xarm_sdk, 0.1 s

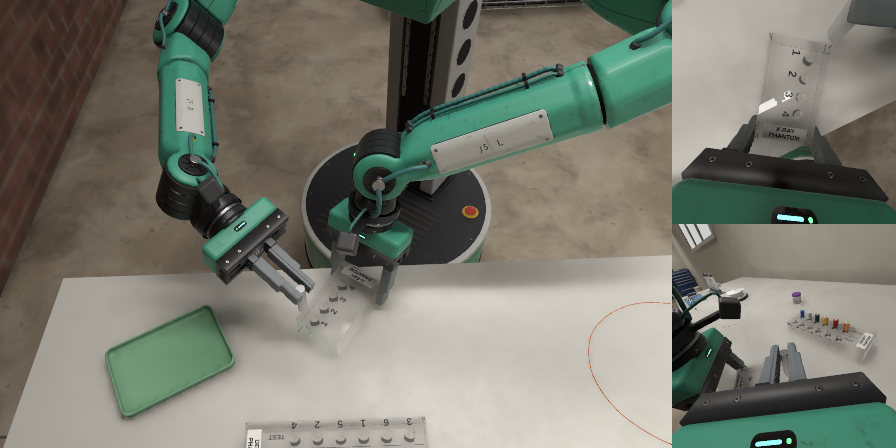R 697 283 119, 4 96 -28, 100 -4 0, 12. L 594 303 22, 26 2 -97, 4 -100 0, 70. Camera 951 566 706, -48 -41 -77, -61 79 -4
right.set_servo_cartesian([697.4, 283.4, 118.6, -179.3, -73.6, 86.8])
right.set_gripper_position(92)
left.set_servo_cartesian([594.0, 302.8, 21.8, -179.7, -15.0, 2.5])
left.set_gripper_position(541)

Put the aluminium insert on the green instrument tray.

right.set_servo_cartesian([724.2, 260.6, 135.9, -179.0, -71.0, 79.4])
right.set_gripper_position(0)
left.set_servo_cartesian([594.1, 302.8, 21.5, -179.7, -15.1, 2.4])
left.set_gripper_position(463)
